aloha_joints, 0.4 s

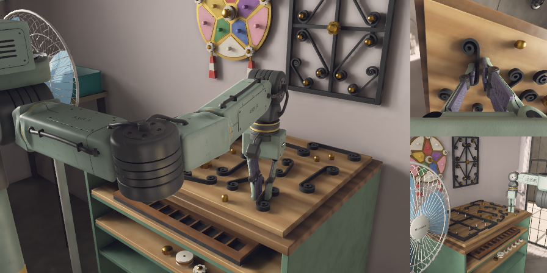R joints 93 89 -86 105 90 -94 -3, 599 -321 35, 0 0 -100, -27 96 0, 14. Torso joints 616. Base. Camera -83 -759 477, 70 62 -36, 66 -75 -2
[1.629, 1.556, -1.493, 1.841, 1.575, -1.648, -0.059, 0.12, 0.616, 0.000, 0.000, 0.000]

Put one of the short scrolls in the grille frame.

[1.628, 1.556, -1.492, 1.841, 1.576, -1.648, -0.059, 0.00, 0.617, 0.000, 0.000, 0.000]
